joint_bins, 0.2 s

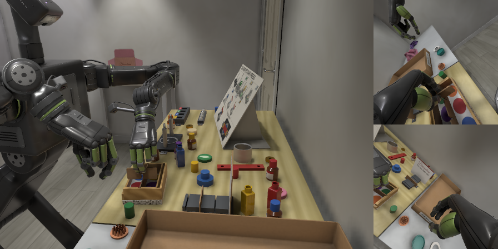R joints 90 81 -68 134 -98 77 -139, 380 -269 1023, -1 0 -100, 97 25 0, 12, tips 15 33 125, 23 60 125, 6 60 126, -10 40 66, -21 39 60. L joints 88 33 -95 121 71 -46 18, 366 -38 909, 6 -7 -100, -24 97 -8, 0, tips 15 -41 124, 23 -54 125, 6 -54 125, -10 -43 56, -22 -42 51. Torso joints 370. Base. Camera 711 -730 1306, -26 91 -33, 96 27 -3

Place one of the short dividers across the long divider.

128 128 128 128 128 128 128 32 128 128 128 128 128 128 128 128 128 128 128 128 128 128 128 125 129 127 128 124 130 128 0 128 128 128 128 128 128 128 128 128 128 128 128 128 128 128 128 128 128 128
